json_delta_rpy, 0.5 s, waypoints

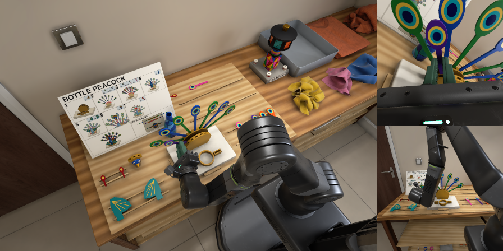R 433 336 141, 94 -26 -22, 0 -64 77, 9. Base. Camera 62 513 944, 46 -27 -85, -48 -88 2

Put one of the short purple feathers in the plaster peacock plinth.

{"arm": {"position": {"x": -1.3, "y": -8.6, "z": -10.1}, "grip": 0.00}, "base": {"forward": -0.1, "left": 0.1, "turn_left": 0.0}}
